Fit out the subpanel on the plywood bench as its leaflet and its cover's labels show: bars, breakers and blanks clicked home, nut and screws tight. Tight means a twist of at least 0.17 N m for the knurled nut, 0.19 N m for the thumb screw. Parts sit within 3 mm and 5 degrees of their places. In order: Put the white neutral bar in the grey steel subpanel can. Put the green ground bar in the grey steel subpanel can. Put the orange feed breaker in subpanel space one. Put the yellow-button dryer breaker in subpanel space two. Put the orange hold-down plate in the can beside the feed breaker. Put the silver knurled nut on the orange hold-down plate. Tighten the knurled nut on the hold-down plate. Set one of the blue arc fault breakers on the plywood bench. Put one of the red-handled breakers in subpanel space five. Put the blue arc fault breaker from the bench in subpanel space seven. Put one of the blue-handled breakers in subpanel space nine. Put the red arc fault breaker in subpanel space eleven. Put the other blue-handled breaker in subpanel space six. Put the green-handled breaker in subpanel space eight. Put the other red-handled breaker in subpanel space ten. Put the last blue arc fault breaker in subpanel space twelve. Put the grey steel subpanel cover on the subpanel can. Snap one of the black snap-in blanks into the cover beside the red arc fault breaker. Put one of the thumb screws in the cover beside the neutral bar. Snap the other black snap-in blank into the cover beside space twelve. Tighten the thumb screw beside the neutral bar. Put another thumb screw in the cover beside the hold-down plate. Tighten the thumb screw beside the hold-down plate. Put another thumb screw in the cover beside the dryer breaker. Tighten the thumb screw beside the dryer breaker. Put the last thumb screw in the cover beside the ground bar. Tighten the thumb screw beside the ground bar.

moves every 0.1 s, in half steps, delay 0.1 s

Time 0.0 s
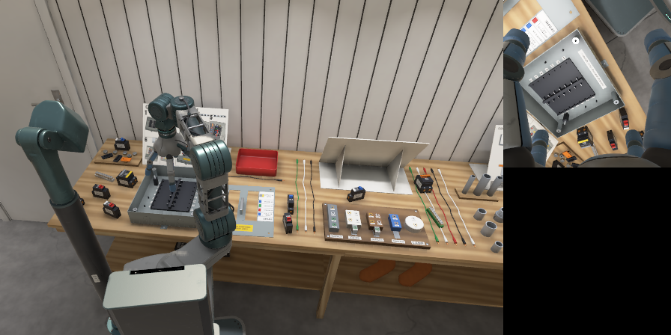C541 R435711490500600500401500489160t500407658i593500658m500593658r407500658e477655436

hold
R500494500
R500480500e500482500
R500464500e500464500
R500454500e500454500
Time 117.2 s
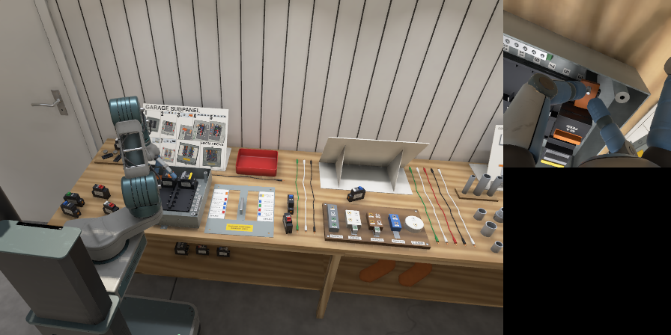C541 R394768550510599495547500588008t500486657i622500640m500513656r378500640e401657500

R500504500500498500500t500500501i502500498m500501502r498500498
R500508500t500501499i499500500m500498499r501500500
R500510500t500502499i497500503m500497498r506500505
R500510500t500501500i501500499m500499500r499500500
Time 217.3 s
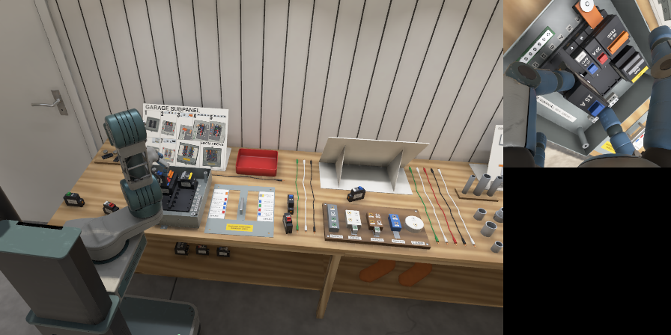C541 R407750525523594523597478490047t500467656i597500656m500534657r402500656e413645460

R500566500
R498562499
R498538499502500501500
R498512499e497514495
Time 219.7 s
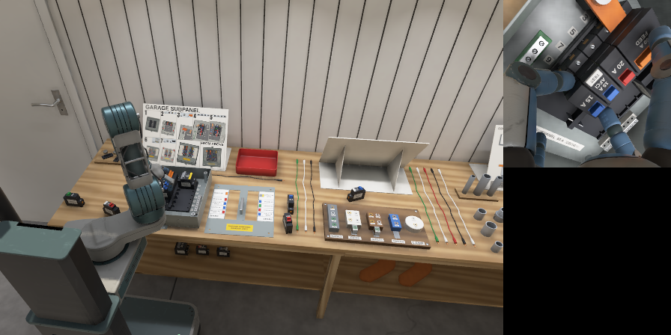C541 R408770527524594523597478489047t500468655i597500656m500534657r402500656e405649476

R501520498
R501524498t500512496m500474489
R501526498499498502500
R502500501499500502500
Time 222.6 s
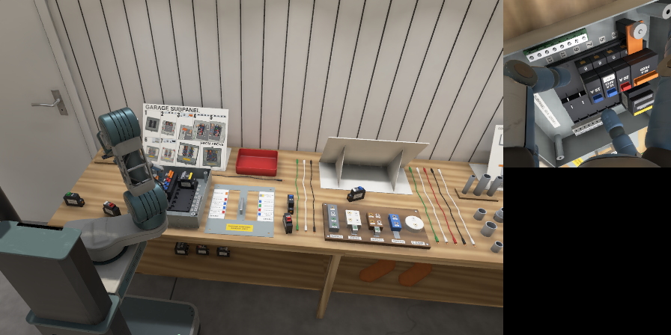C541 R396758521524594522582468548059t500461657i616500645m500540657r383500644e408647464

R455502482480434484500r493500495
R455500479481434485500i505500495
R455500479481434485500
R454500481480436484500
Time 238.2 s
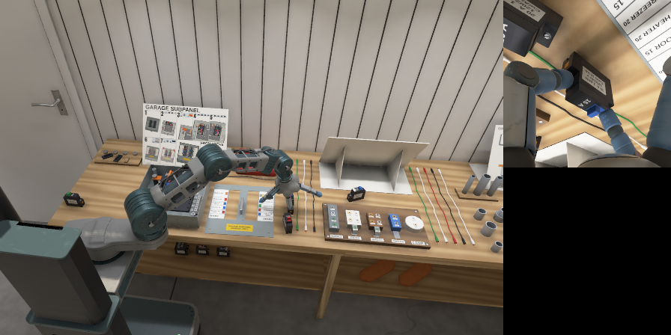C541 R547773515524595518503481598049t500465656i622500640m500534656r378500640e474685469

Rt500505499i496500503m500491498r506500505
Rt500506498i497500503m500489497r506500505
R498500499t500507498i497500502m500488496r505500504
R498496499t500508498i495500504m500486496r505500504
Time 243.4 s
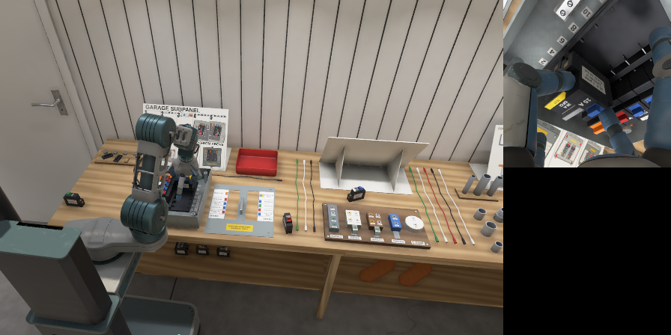C541 R431766537481596522403479508047t500468657i597500656m500534657r402500656e432656472

R500510500
R500512500t500513495m500471486
R500512500
R500510500
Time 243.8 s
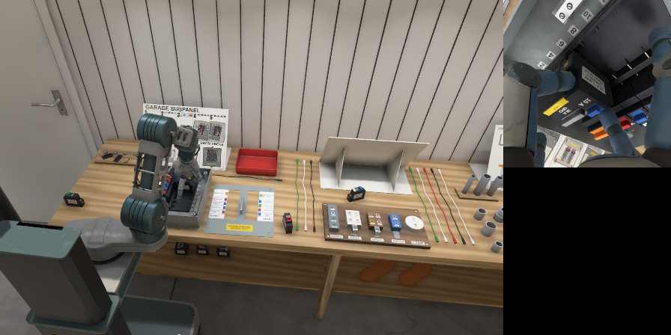C541 R431769537481596522403479508047t500468656i597500656m500534657r402500656e432657473

R500510500
R500512500
R500516500
R500520500498500499500
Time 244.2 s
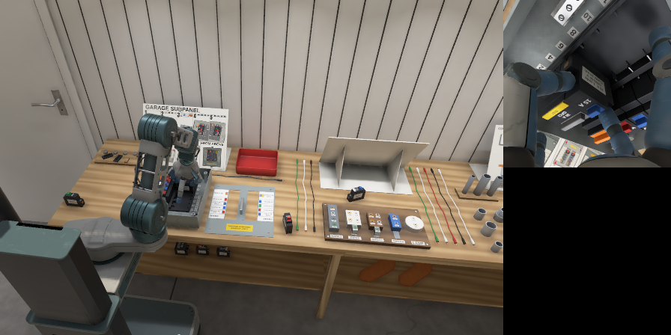C541 R431770537481596522403479508047t500468656i597500656m500534657r402500656e433657474

R500524500
R500526500t500513495m500472488
R500530500
R499500502498500499500
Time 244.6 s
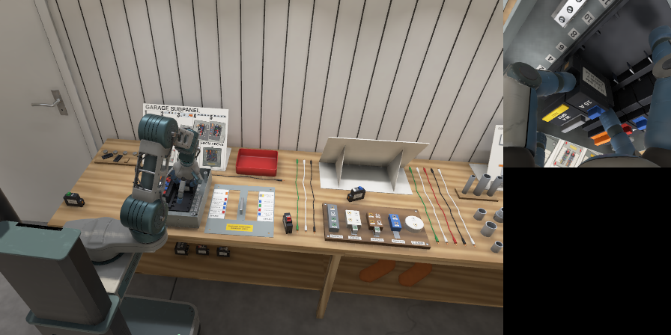C541 R431771537480595523403478507047t500470655i597500656m500535657r402500656e433658474

hold
hold
hold
hold
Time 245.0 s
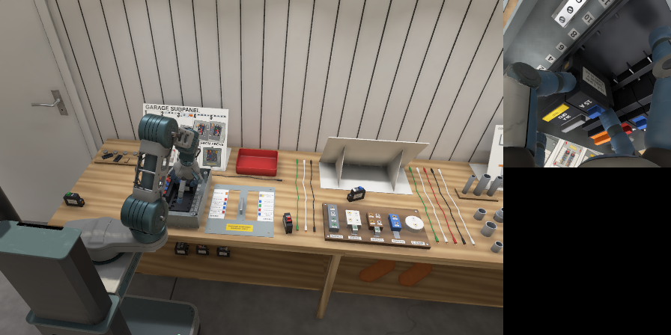C541 R431770537481596522403479507047t500469655i597500656m500535657r402500656e433657474

hold
R497498500498502499500
R497496500
hold
R499496502t500515494m500474489
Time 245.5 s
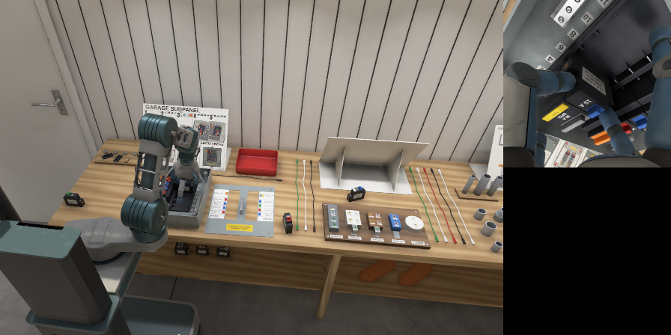C541 R431770537481596521403479508047t500468656i597500656m500534657r402500656e432657474

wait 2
R499498502t500508497m500486495
R499500502t500499500m500499500
Rt500498500m500502500
R500490500500500500500t500499500m500501500
R500454500t500498500m500504500
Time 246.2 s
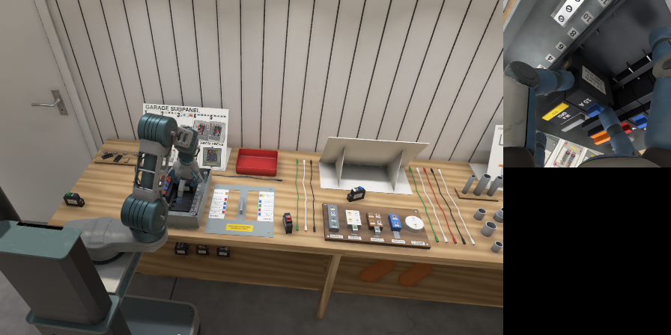C541 R431769537481596521403479508050t500466656i597500656m500535657r402500656e432657473

R493422499t500498500m500504500
R458438492t500497500i508500496m500504500r492500496
R420476485500500500500t500497501i517500490r485500492
R397498482500502500500t500497501i518500489r485500491
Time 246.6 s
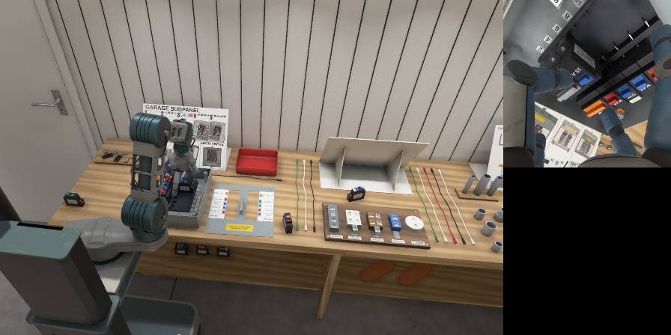C541 R422758536481596522402479508057t500463656i604500652m500539657r396500653e427651466

R394500482i517500488r486500490
R394500482500502500500i512500491r487500490
R394500482
R394500482i505500496r494500495
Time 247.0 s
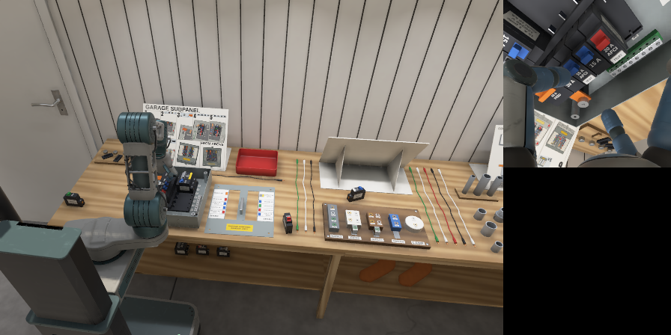C541 R399758532482596522403480510059t500461657i621500640m500540657r380500641e419648464

R394498482501502498500r496500497
R394500482t500499501
R393500484
R394500482500500500500e463504514
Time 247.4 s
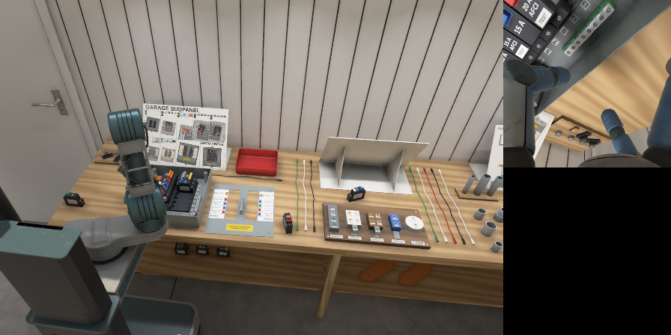C541 R377758528483596523403480511060t500460658i624500638m500540657r376500638e411647465

R394500482500502500500e460506514
R395500481e457506519
R393500484
R393500484502500501500
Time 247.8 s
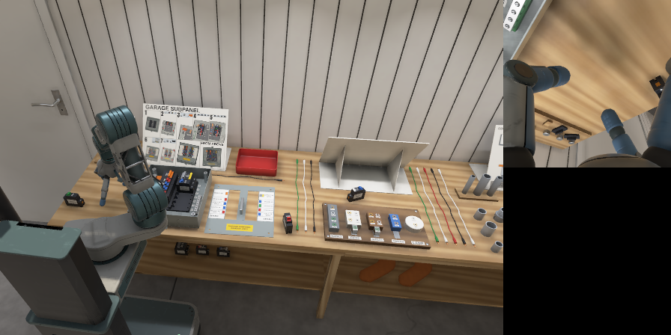C541 R354758525484596523403481512061t500460658i624500638m500540657r376500638e402649470

R394500482503502500500
R394500482
R394500482500502500500
R394500482
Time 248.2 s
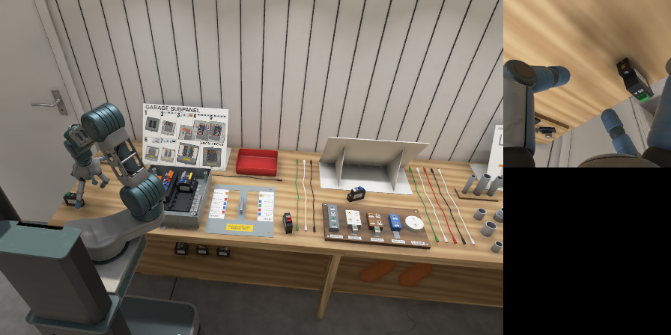C541 R331758521485596524403481514060t500460658i624500638m500540657r376500638e389651475

R398502483
R416514487e438524514
R441524491503502500500e447528506
R469518494e472516500
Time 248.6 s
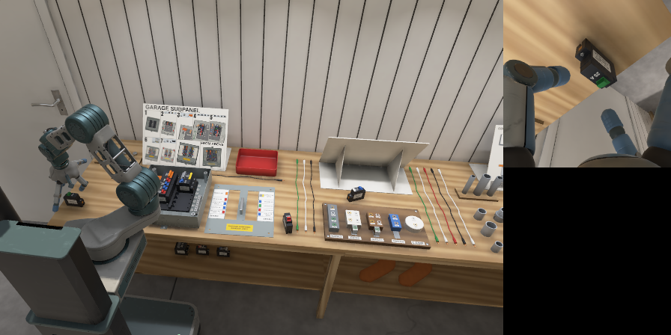C541 R313761518486596525403482515060t500460658i624500638m500540657r376500638e375656478

hold
hold
R502500501499498502500
hold
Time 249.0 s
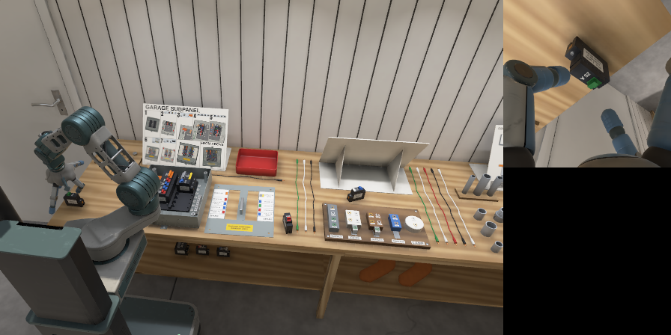C541 R311761518485596525403481514060t500460658i624500638m500540657r376500638e374656478

hold
hold
hold
R500520500
R503538500
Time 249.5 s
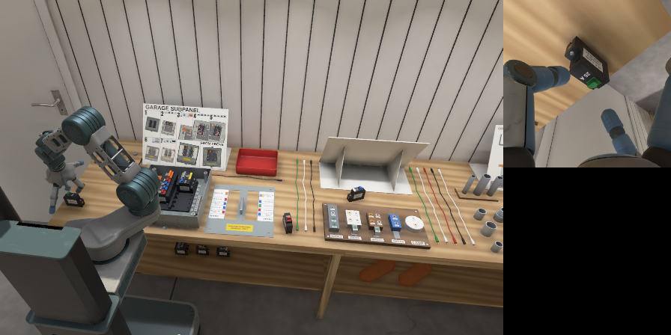C541 R311762518485596525403481514060t500460658i624500638m500540657r376500638e373657479

R502542501
R500534500
R501530498
R501526498
